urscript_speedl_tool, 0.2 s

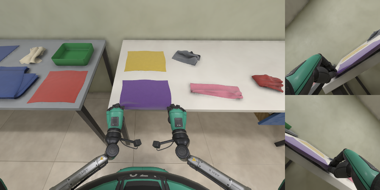R 141 533 320, 0 61 79, 0 -79 61, 0, tips 17 43 125, 22 51 126, 7 47 125, -13 47 121, -27 49 109. L -108 535 326, -1 60 80, 1 80 -60, 0, tips 15 -46 123, 22 -52 126, 2 -47 126, -12 -47 122, -27 -49 109. Base. Head 0 49. Camera 1360, 0 79 61, 100 0 0

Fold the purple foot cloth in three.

speedl(in_tool([0.001, 0.040, -0.012, 0.41, 0.00, 0.00]), a=5) # right
rq_move(255) # right
set_thumb([0.000, 0.000, 0.000]) # right
set_index([0.000, 0.000, 0.000]) # right
set_middle([0.000, 0.000, 0.000]) # right
set_ring([0.000, 0.000, 0.000]) # right
set_little([0.000, 0.000, 0.000]) # right
speedl(in_tool([-0.001, -0.043, -0.010, -0.42, -0.01, -0.01]), a=5) # left
rq_move(255) # left
set_thumb([0.000, 0.000, 0.000]) # left
set_index([0.000, 0.000, 0.000]) # left
set_middle([0.000, 0.000, 0.000]) # left
set_ring([0.000, 0.000, 0.000]) # left
set_little([0.000, 0.000, 0.000]) # left
set_base([0.000, 0.000, 0.00])
set_head([0.00, 0.00])
